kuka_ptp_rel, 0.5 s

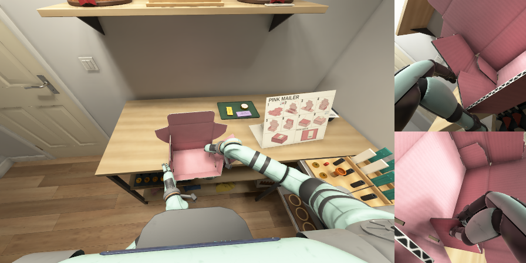R joints 26 34 -48 97 45 -50 -14, 456 -102 49, 44 -14 -89, 30 95 1, 0, tips 12 34 103, 18 43 105, 3 44 104. L joints -10 12 -52 107 -49 -86 109, 326 114 66, 56 22 -80, -74 -29 -60, 81, tips 13 10 104, 17 -87 105, 4 -89 105. Torso joints 399. Base. Head -4 49. Camera 70 -4 678, 64 -4 -76, -6 -100 0

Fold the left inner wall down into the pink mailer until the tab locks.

R: PTP_REL {A1 -0.01, A2 -0.06, A3 -0.01, A4 -0.04, A5 -0.08, A6 0.02, A7 0.00}
L: PTP_REL {A1 2.48, A2 -3.03, A3 1.86, A4 0.07, A5 2.91, A6 -0.90, A7 -4.21}
L: SET_index({index_x 0.9, index_y -1.2, index_z -0.1})
